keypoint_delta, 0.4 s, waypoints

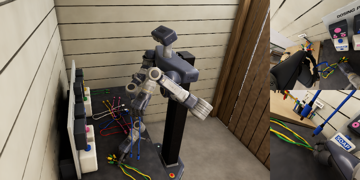R -51 1006 819, -20 95 -24, -61 -31 -73, 0, tips 33 78 94, 29 110 121, 6 41 64, -10 38 59, -22 37 54. L 27 619 785, 5 100 7, 64 -9 76, 0, tips 19 -38 107, 22 -55 108, 6 -45 63, -10 -43 56, -22 -42 51. Base. Camera 1014, 1 51 86, 100 -2 0

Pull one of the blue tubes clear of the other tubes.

R478516511501500501501500501t500500501i500499500m500500500r500500500l500500500 L500500500t500491495i500509495m500500500r500500500l500500500 B500500500
